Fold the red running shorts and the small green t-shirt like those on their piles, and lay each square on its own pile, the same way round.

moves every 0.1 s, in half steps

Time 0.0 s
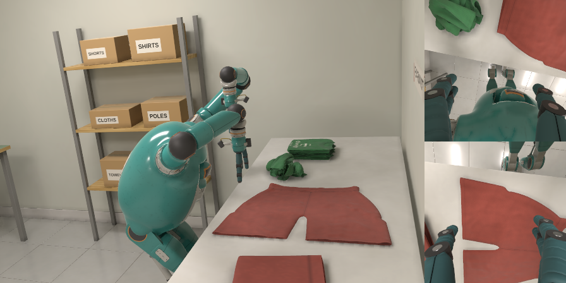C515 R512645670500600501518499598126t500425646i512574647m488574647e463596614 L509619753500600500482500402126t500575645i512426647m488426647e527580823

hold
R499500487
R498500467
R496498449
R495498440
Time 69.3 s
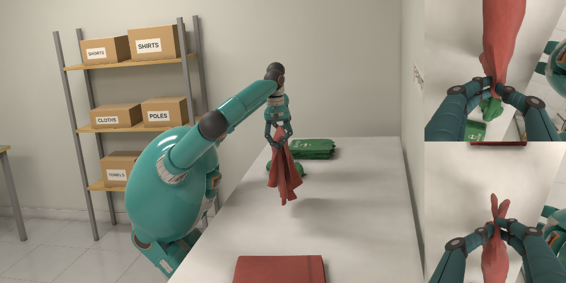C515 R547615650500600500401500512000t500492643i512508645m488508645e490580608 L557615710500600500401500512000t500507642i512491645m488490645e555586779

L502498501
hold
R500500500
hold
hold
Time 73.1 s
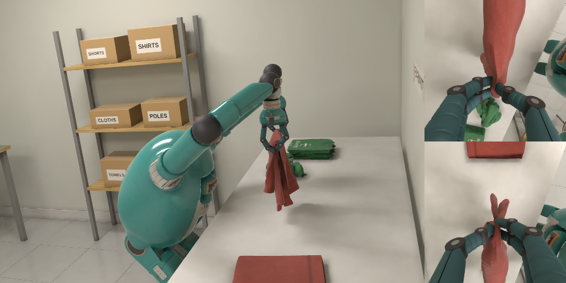C515 R541615637500600500401500512000t500492643i512508645m488508645e484580594 L551614697500600500401500512000t500507642i512491645m488490645e549585765

B499472500
B499471500
B499469500
B498467500
B498466500
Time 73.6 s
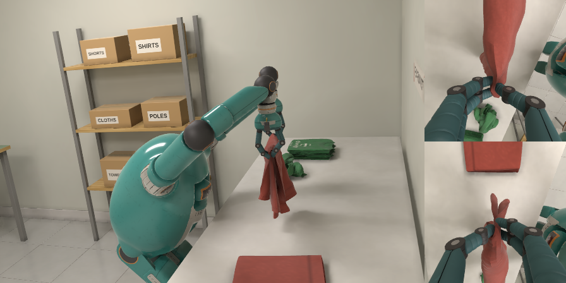C515 R535615621500600500401500512000t500492643i512508645m488508645e478580579 L545615682500600500401500512000t500507642i512491645m488490645e543585750

B499465500
B499463500
B498462500
B498461500
B498461500
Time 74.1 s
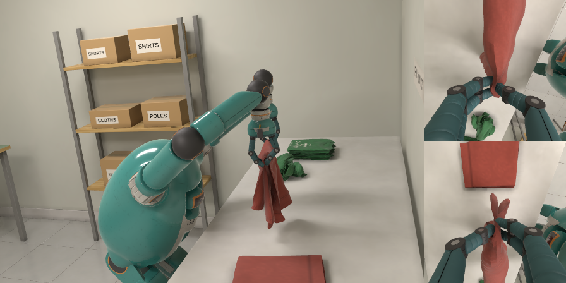C515 R528615603500600500401500512000t500492643i512508645m488508645e471580560 L537615663500600500401500512000t500507642i512491645m488490645e535585732

B498460500
B498460499
B499460499
B499460500
B498460500
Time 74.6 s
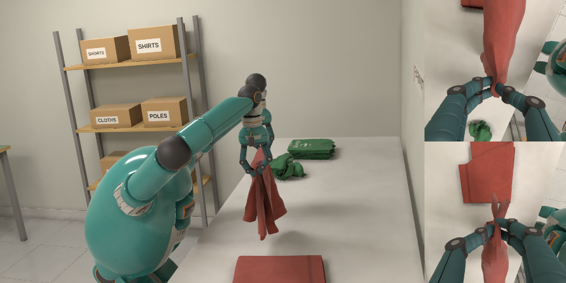C515 R520615582500600500401500512000t500492643i512508645m488508645e463580540 L529614643500600500401500512000t500507642i512491645m488490645e527585711

B498460500
B498460500
B499461500
B499462500
B498463500
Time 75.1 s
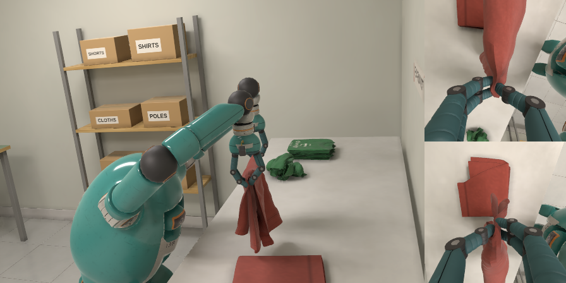C515 R512615562500600500401500512000t500492643i512508645m488508645e455580520 L521615623500600500401500512000t500507642i512491645m488490645e519585692

B498464500
B499465500
B499467500
B499468500
B498470500
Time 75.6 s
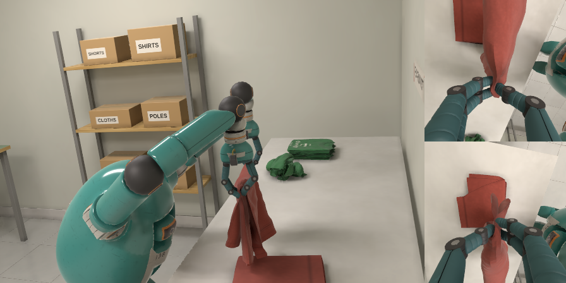C515 R505615545500600500401500512000t500492643i512508645m488508645e448580503 L515615605500600500401500512000t500507642i512491645m488490645e512585674

B498472500
B499474500
B499475500
B499477500
B499480500
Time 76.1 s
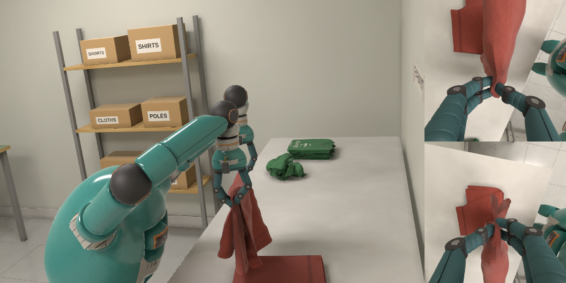C515 R499615532500600500401500512000t500492643i512508645m488508645e442580490 L509615592500600500401500512000t500507642i512491645m488490645e507585661

B500482500
B500485500
B499487500
B499490500
B500492500
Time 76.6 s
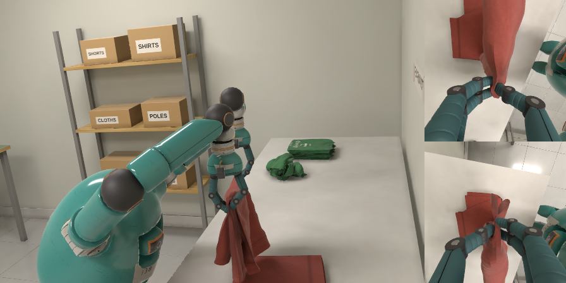C515 R496615525500600500401500512000t500492643i512508645m488508645e439580483 L506615585500600500401500512000t500507642i512491645m488490645e504585654

B500494500
hold
hold
hold
hold
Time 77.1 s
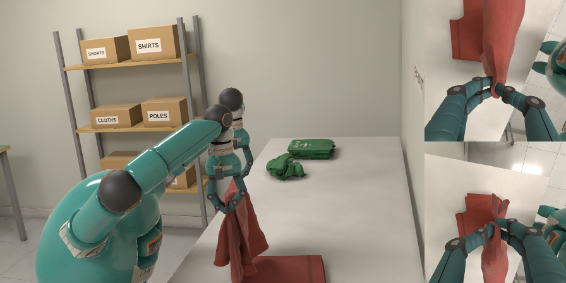C515 R496615524500600500401500512000t500492643i512508645m488508645e439580481 L505614584500600500401500512000t500507642i512491645m488490645e503585653

hold
hold
hold
hold
hold
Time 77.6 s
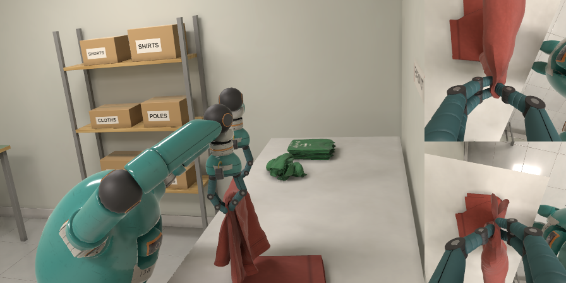C515 R496615524500600500401500512000t500492643i512508645m488508645e439580481 L506614584500600500401500512000t500507642i512491645m488490645e503585653

hold
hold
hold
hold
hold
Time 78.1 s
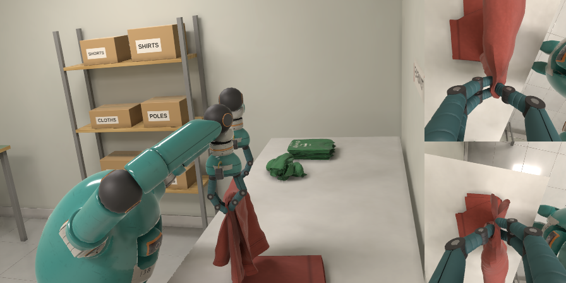C515 R496615524500600500401500512000t500492643i512508645m488508645e439580481 L506615584500600500401500512000t500507642i512491645m488490645e503585653

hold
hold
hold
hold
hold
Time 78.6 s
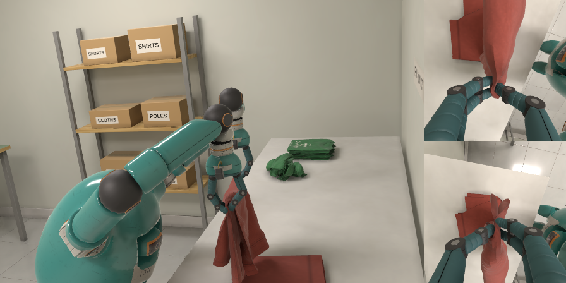C515 R496615524500600500401500512000t500492643i512508645m488508645e439580481 L506615584500600500401500512000t500507642i512491645m488490645e503585653

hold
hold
R533496492498500493500 L535496492498500493500
R569494484498500484500 L569494484498500484500
R583496481498502482500 L584494483498500482500
R582496483498502482500 L582494483498502482500
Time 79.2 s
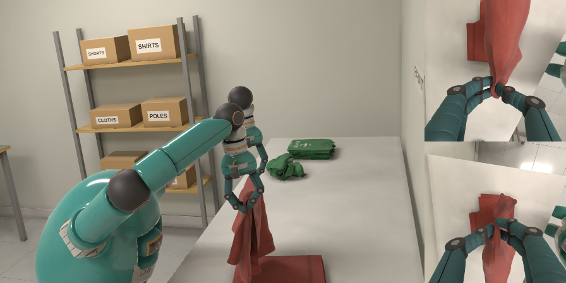C515 R510614520510599499401510513000t500492643i512508645m488508645e443581484 L520613581510600499401510512000t500507642i512491645m488490645e504586650

R577496483496500481500 L579494484497502480500e502500484
R576496482496500481500 L577496485497502480500e499498485
R575496484497500480500 L574496486497500480500
R575498484497502480500 L575496484496500481500
R572498485496502481500 L572496485496500481500
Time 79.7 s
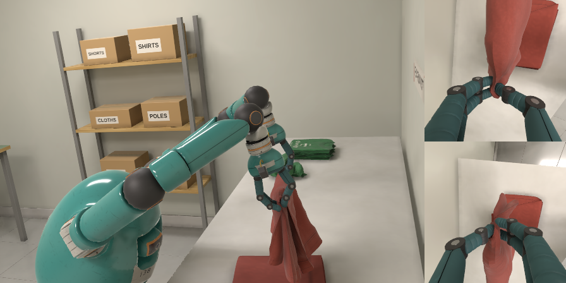C515 R531614515527596496405527513000t500492643i512507645m488508645e450584490 L541612576526596496404526512000t500506642i512491645m488490645e505587644

R572500487496500481500 L572498487497502480500
R573500488497500480500 L572500487495502479500
R574500486497500480500e520506525 L575500489495500479500i500518491m500518492
R578502487497500480500 L578502487497500480500
R580500488498500478500t500521488 L580502486498500478500
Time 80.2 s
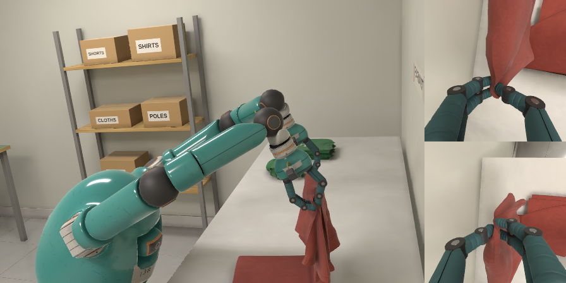C515 R551614512543590493411544511000t500492643i512507644m488508645e457586498 L561613573543590493411544512000t500506642i512491645m488490645e506589639

R580504486498502478500 L580504486496500477500
R580504488496502477500 L578504487495500479500t500482490
R575506490495500479500 L573504490495500479500
R566506491495500479500 L566504489496502477500
R555506491498500478500 L555506491498502478500
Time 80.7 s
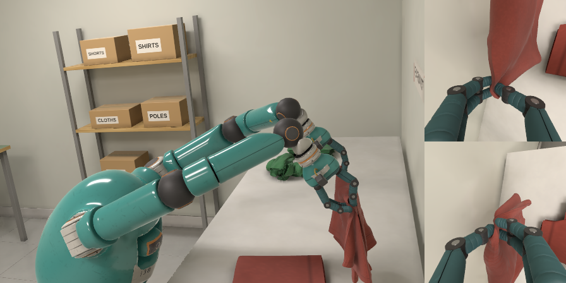C515 R571615509559580490421560510000t500492643i512507644m488508645e466593508 L582614569560579490421561510000t500506642i512491645m488490646e508593634

R543506493498500478500 L541508494497500480500
R528506494496500481500 L526508495496500483500
R514510497497500486500 L513510499496500488500
R506516500 L504518500498500493500
R503524499 L503526499
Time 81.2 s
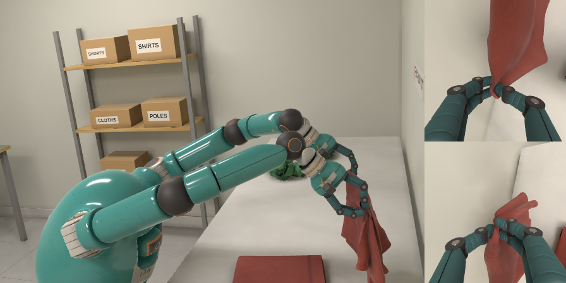C515 R577618508569572489428569508000t500492643i512507644m488508645e466596504 L587618568569572489429569509000t500506642i512491645m488490646e510596636

R503532499 L503532499
R501534498 L500534500
R500534500 L499534502
R497532501 L497532501
R491532501 L490530503
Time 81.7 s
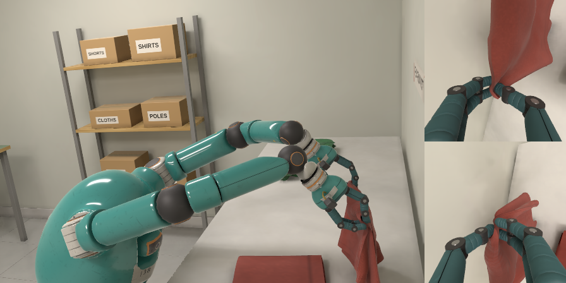C515 R577628508568572489428569508000t500492643i512507644m488508645e465599500 L587627568569572489429569509000t500506642i512491645m488490646e511599639

R484528502 L484530502e500500517
R477528504 L475530503e500500522
R471528504 L470528505
R466528504 L467530507
R464530505 L466530506
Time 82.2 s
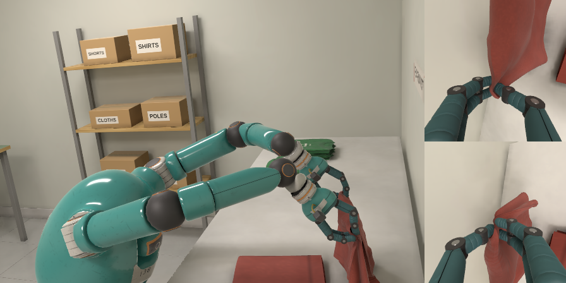C515 R570636509569572489428569508000t500492643i512507644m488508645e460599491 L580635570569572489429570509000t500506642i512491645m488490646e512600644

R464528505 L464528505
R466526506 L464528505
R464526505 L463528507
R462526504 L461526506499500502500
R459524506e478492479 L458524507
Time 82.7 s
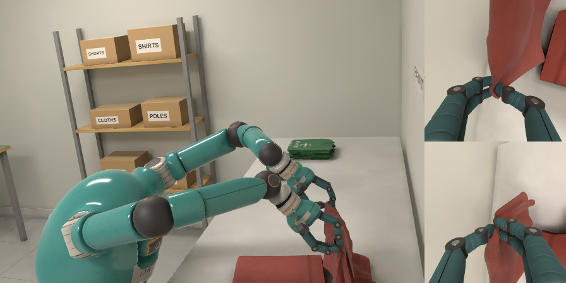C515 R560643510568572489428569508000t500492643i512507644m488508645e454598483 L570642571568572489428569508000t500506642i512491645m488490646e512602650

R457524507499502502500e476490480 L457524507501500503500
R454522508e478492481 L456524509501500503500
R455520506 L454522508
R455522506501500503500 L454522508
R455520506 L454520508501500503500
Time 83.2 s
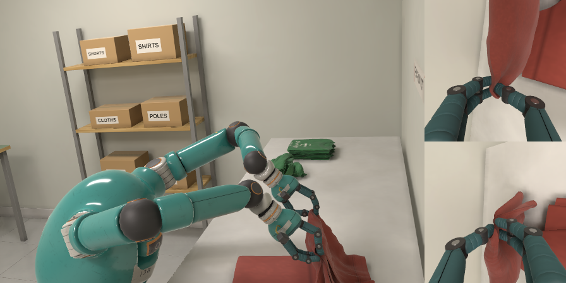C515 R548650512567573489427568509000t500492643i512507644m488508645e448597477 L558648573568573489428569509000t500506642i512491645m488490646e512603654

R455520506 L454520508
R454518508 L452518507
R452516507499500502500 L452516507e496492505
R452516507 L452516507499500502500
R454516508 L452516507
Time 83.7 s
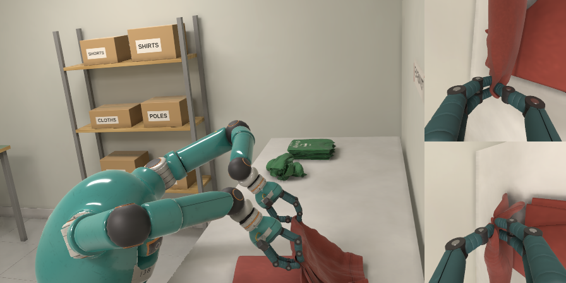C515 R535654515567574489427568509000t500492643i512507644m488508645e442597472 L545653575567574489427568509000t500506642i512491645m488490646e511602656

R455518506e480498486 L454516508
R455518506501500503500e481496488 L454518508501500503500
R457520507m500483492e483498489 L456520509
R457524507 L457524507501500503500
R458526507499500502500 L458526507501500503500
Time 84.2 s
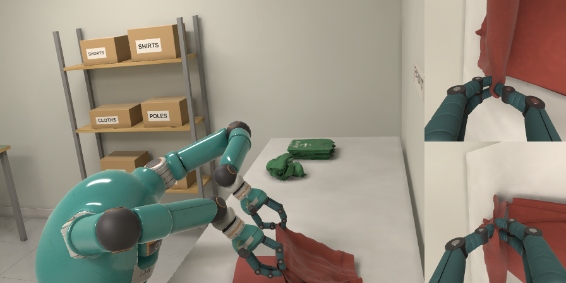C515 R523660516566574489426567509000t500492643i512507644m488508645e437597469 L533659577566575489426567509000t500506642i512491645m488490646e511603656

R459528506501500503500 L457528505
R459530506501500503500 L458530507501500503500
R459532506501500503500 L459530506
R461532506 L461532506500500504500
R464530505499500502500 L463532507
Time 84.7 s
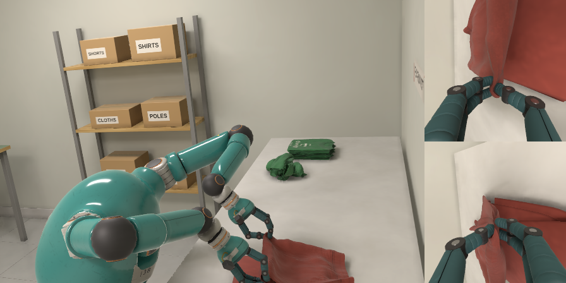C515 R512669518564576489425565509000t500492643i512507644m488508645e435600466 L522668579564576490424565509000t500506642i512491645m488490646e513606653

R466528506501500503500e497506497 L464530505
R468528505501500503500e497504497 L466526504501500503500
R469526503501500503500 L468524505
R471526504 L470524505501500503500
R472524506499500504500 L472524506499500502500
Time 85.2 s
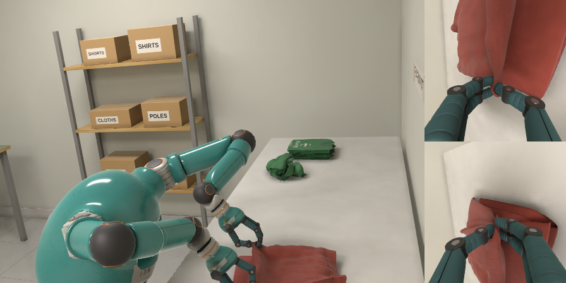C515 R504676519563577490423564510000t500492643i512507644m488508645e434603464 L514675580563577490423564509000t500506642i512491645m488490646e514610648

R473522504 L473524504499500504500
R474522505501500503500 L473522504500500504500e502504484
R475520503501500503500 L475520503e504504484
R478520502501500503500 L478518502501500503500
R486512503 L486512503
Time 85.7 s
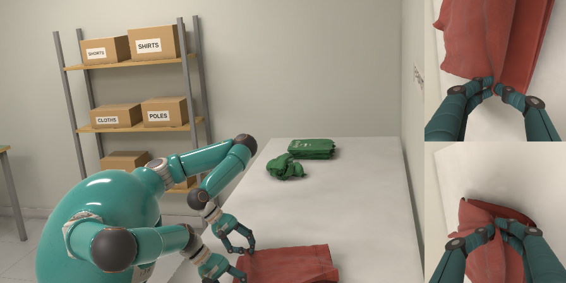C515 R497681521561579490422562510000t500492643i512507644m488508645e435605463 L508680581561579490422562509000t500506642i512491645m488490646e515612644

hold
R500500500
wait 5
R493502502500500504500 L493502502500500504500
R489504502501500509500 L489504502501500509500
R484506502501500513500 L484508502501500513500
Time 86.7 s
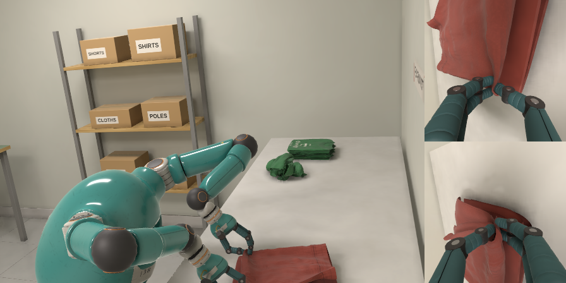C515 R496682521558581490420559510000t500492643i512507644m488508645e435605463 L506681582558581490420559510000t500506642i512491645m488490646e515613645

R482506502503500514500 L481508504503500514500
R484506502503500514500e497486503 L481506504503500514500
R486506503502500511500 L486506503502500511500
R490502503t500513493i500491496m500490495 L490504503502500507500t500490495i500511495m500511495
R493500502t500498500i500504500m500503500 L495500502t500505501i500498499m500498499
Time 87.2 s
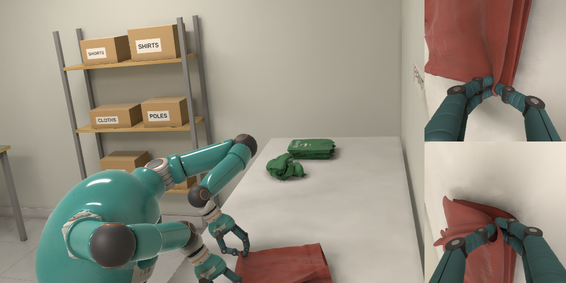C515 R492683522550586492414551511000t500492643i512508645m488508645e434603464 L502682582550586492414551510000t500506642i512491645m488490646e515613646

R496498500500500504500t500487502i500513501m500513501 L496498500501500503500t500515503i500489501m500489501
R496496500t500484502i500514501m500514501 L496498500500500504500t500517504i500487501m500488501
R496492500500500504500t500485502i500512501m500513501 L496496500500500504500t500515503i500487502m500489501
R493494502500500504500t500494501i500505501m500506501 L495496502500500504500i500494501m500495500
R495494502502500507500m500501500 L494494500502500507500t500502500i500499500m500499500
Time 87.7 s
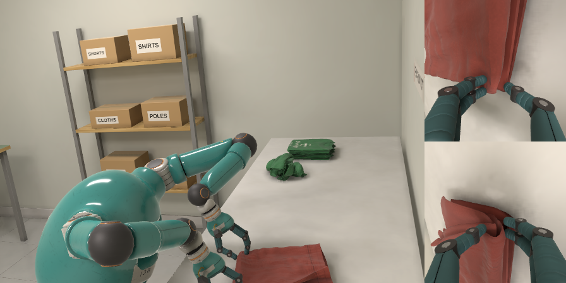C515 R491682522547588492413547511030t500476645i512522646m488523646e433602464 L501681583547588492413548511030t500525646i512477647m488477647e515612647

R493494502501500509500t500501500 L492492499501500509500
R489490500501500513500m500499500 L491490501501500513500
R487484501502500516500 L488484504504500517500t500499500
R489472502503500520500 L488472504503500520500t500499500
R489466502503500520500 L489466500503500520500
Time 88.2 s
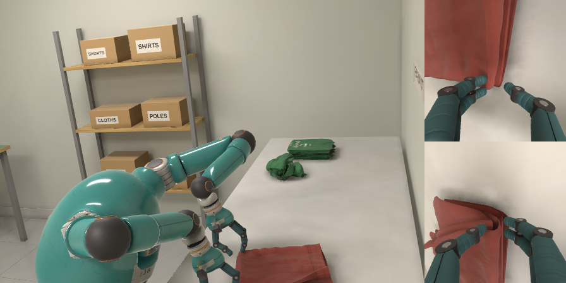C515 R488679522535594494407535512029t500476645i512522647m488522647e432599465 L498677583535594494407535512029t500524646i512478647m488478647e514610650

R493476502503500514500 L496476500501500513500
hold
L500500500
hold
R502496501t500496500i500504500m500505500 L500496500502500501500t500504500i500496500m500496500
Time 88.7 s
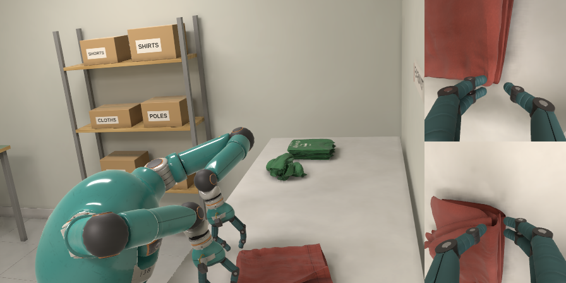C515 R487676522529596495405529512029t500476645i512522647m488522647e431597465 L497674583529596495405529512029t500523646i512478647m488478647e513608652

R504480500500500506500t500495500i500505500 L506482502500498504500
R511462498502502511500t500496500i500504500e500478511 L512464502501494509500e490478520
R518446498502502516500t500490500i500510500m500510500 L519450505501492513500t500508500i500492500m500492500
R522440498504502519500t500496500i500504500m500504500 L526442506500490517500t500504500i500496500m500496500
R531438497505502521500t500489500i500511500m500511500 L532440506501490520500t500511500i500489500m500489500
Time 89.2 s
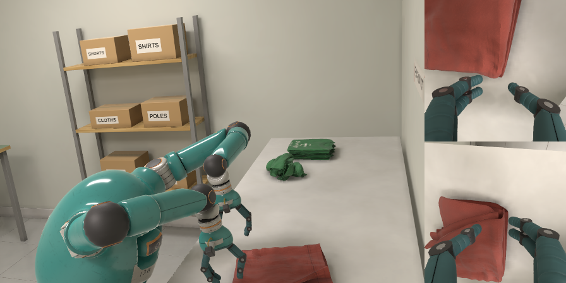C515 R491663522516599497402516514047t500467645i512531647m488531647e432593468 L501663584518598497402518506044t500531646i512470647m488470647e511604657

R537436497503502520500t500497500i500504500m500503500 L539440509501490520500t500503500i500497500m500497500
R544438498502500516500t500489500i500511500m500511500 L546442509502490516500t500510500i500490500m500490500
R550442498502500511500t500497500i500503500m500504500 L549444511502490511500t500503500i500497500m500497500
R558448495502502507500t500490500i500511500m500511500 L554448510501490509500t500511500i500489500m500489500
R564452495500502506500t500497500i500504500m500504500e538486540 L558452512502492507500t500503500i500496500m500497500e495486502
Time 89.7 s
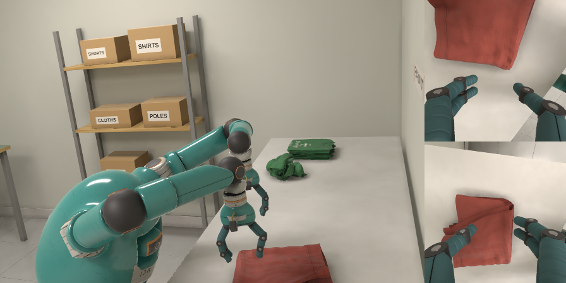C515 R504647521504600500401504516068t500457646i512542647m488542647e441590475 L514647587505600499400505497065t500542646i512460647m488460647e509601662

R564460495500502504500t500489500i500511500m500511500 L558460510502494507500t500510500i500489500m500489500e498490495
R562466496500502504500t500496500i500503500m500503500 L557468509502494505500t500503500i500496500m500496500e499492491
R555476496500500504500t500489500i500511500m500511500 L550476509500494504500t500510500i500490500m500489500
R546482497501500503500t500485500i500516500m500516500 L542480508501496503500
R529490498t500485500 L525490503
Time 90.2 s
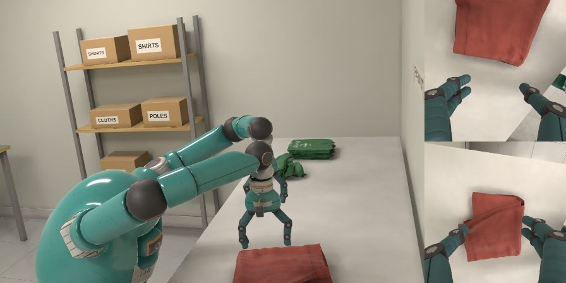C515 R519640520500600501401500516098t500442646i512557647m488557647e451589486 L527640590500600500400500493087t500552646i512449647m488448647e509600660

L508496501
Ri500503499
hold
hold
R510508508t500508500i500497500m500497500
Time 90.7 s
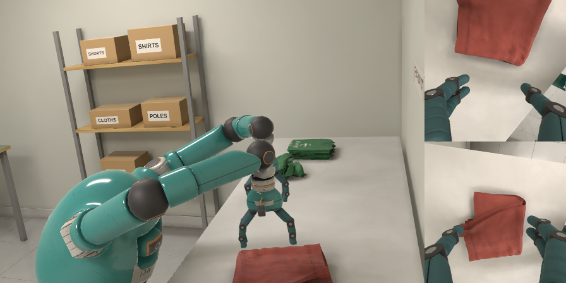C515 R519640520500600500401500517110t500436646i512563647m488563647e452589487 L527640590500600500400500493089t500554646i512448647m488447647e509599660

R521516517t500513500i500488500m500489500
R527522524i500488500
R530522527t500507500i500488500m500489500
R532524528t500504500i500488500m500489500
R533526530500500500500t500503500i500488500m500489500
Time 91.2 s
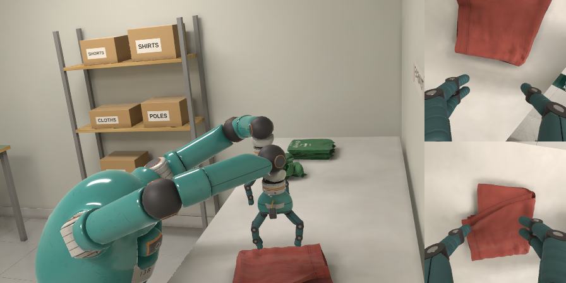C515 R527646526500600500401500517081t500449646i512546647m488548647e459592494 L527640589500600500400500493089t500554646i512448647m488447647e509599660

R535530531t500505500i500488500m500489500
R535532531t500507500i500488500m500489500
R535532531t500509500i500488500m500488500
R537532532t500509500i500488500m500488500
R535532531t500509500i500488500m500487500
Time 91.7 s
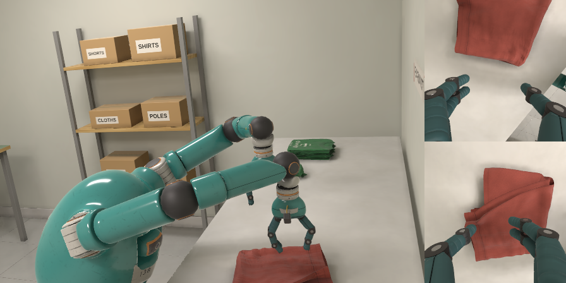C515 R537654535500600500401500516053t500459646i512529647m488531647e467599505 L527640589500600500400500493089t500554646i512448647m488447647e509599660

R533532530t500511500i500495500m500493500
R532534528t500512500i500495500m500494500
R531532525500500500500t500512500m500496500
R528532522t500503499i500496499m500495499
R522532519t500511496i500490497m500489497
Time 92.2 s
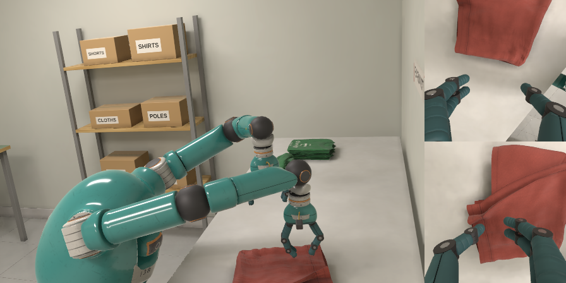C515 R545663542500600500401500517032t500473645i512522646m488522647e474607517 L527640590500600500400500493089t500554646i512448647m488447647e509599660

R519530516t500504499i500498499m500497499
R518530514t500512497i500494498m500493498
R518528514t500499502i500505502m500505501
R516526513
R515526510
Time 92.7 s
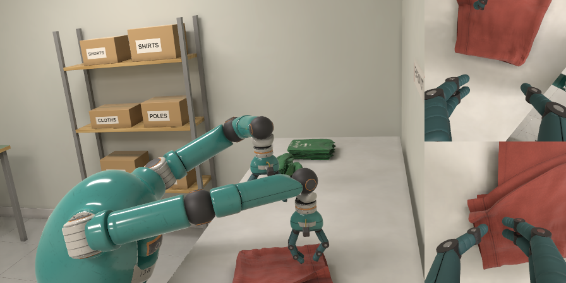C515 R550671545500600500401500516025t500478645i512521646m488521646e477615528 L527640590500600500400500493089t500554646i512448647m488447647e509599660

R512524509
R508522507
R505518504
R503510503
hold
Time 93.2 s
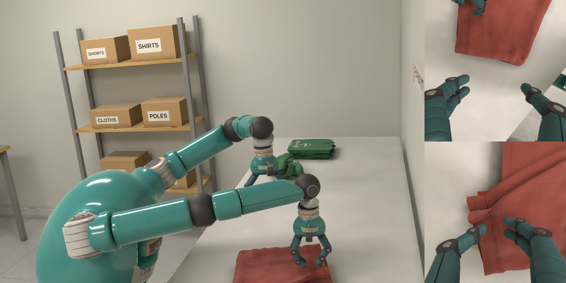C515 R551675547500600500401500516028t500477646i512522647m488522646e477621536 L527640589500600500400500493089t500554646i512448647m488447647e509599660

hold
hold
R513502501499500491500
R527506502498500482500
R532506502495502479500
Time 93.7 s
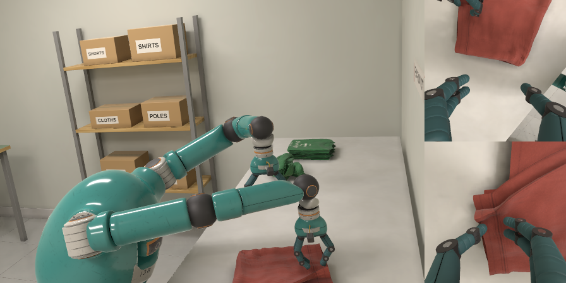C515 R555676547508600499402508516028t500477646i512522647m488522646e477619532 L527640589500600500400500493089t500554646i512448647m488447647e509599660

R528508505496502477500
R525508503496500477500
R519508501497500480500
R514510501497500480500
R510512502497500480500
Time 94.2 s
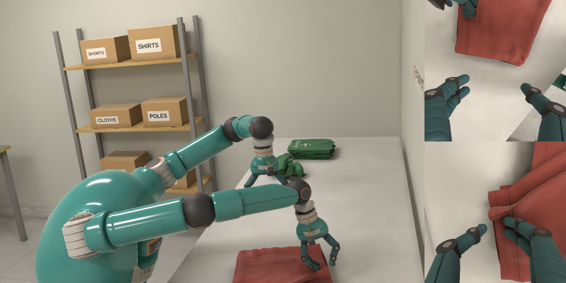C515 R561678547528596495405528516028t500477646i512522647m488522646e476615523 L527640590500600500400500493089t500554646i512448647m488447647e509599660

R504514501498500484500
R502516501499500491500
R500518500500500496500
R500520500
R500516500
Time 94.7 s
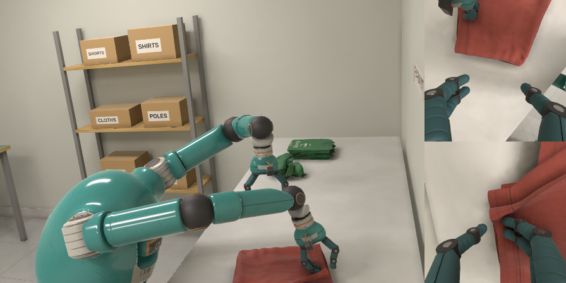C515 R561681548534594494408534516026t500477646i512520646m488521645e476614518 L527640590500600500400500493089t500554646i512448647m488447647e509599660

R501516496m500501501
R502516490 L503502499
R500514483i500503501m500503502
R498514478i500504502
R498514473i500505502m500505503
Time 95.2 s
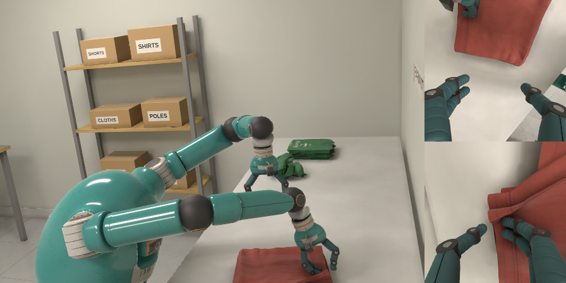C515 R561682545534594495408534516024t500477646i512519645m488519645e475614516 L527640590500600500400500493089t500554646i512448647m488447647e509599660

R497512475i500506502
R496510477m500507503
R498510478i500507503
R497508480i500508503m500508502
R495508479m500508502e498494489
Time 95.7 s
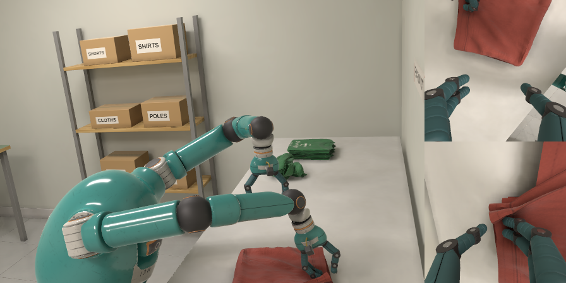C515 R560681541534594495408535516026t500477646i512521647m488520647e474613513 L527640590500600500400500493089t500554646i512448647m488447647e509599660

R495510474i500507502m500508502e495496485
R495512474e496500483
R495512474i500506501m500507501e496502483
R496512471e494500483
R496512471i500506501m500507501
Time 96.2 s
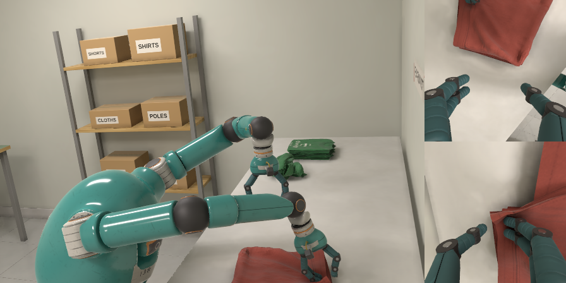C515 R559681536534594495408535516028t500477646i512522647m488522647e473611509 L527640590500600500400500493089t500554646i512448647m488447647e509600660

R496512471
R496512473
R495510474
R495508479m500505501
R496498481i500504501
